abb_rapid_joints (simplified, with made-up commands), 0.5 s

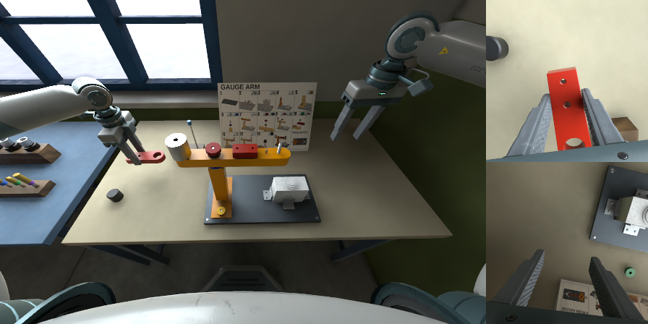R joints 105 58 -91 113 -78 98 -129, 531 -331 221, 0 0 -100, -9 100 0, 67. L joints 92 65 -95 108 90 -87 -43, 556 408 89, 1 0 -100, 100 7 1, 43. Torso joints 653. Base. Head 0 50. Camera 132 0 566, 64 0 -77, 0 -100 0
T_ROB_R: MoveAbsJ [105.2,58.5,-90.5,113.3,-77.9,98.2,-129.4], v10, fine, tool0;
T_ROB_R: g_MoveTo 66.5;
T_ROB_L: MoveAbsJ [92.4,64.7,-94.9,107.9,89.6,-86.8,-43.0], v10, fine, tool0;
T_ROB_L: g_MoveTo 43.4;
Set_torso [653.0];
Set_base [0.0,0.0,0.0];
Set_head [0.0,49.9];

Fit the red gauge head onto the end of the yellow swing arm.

T_ROB_R: MoveAbsJ [105.6,58.4,-90.3,113.2,-77.6,98.5,-129.5], v10, fine, tool0;
T_ROB_L: MoveAbsJ [100.4,52.4,-90.7,116.9,98.9,-93.4,-22.7], v300, fine, tool0;
T_ROB_L: g_MoveTo 33.3;
Set_torso [649.3];
Set_base [-0.1,0.0,0.0];
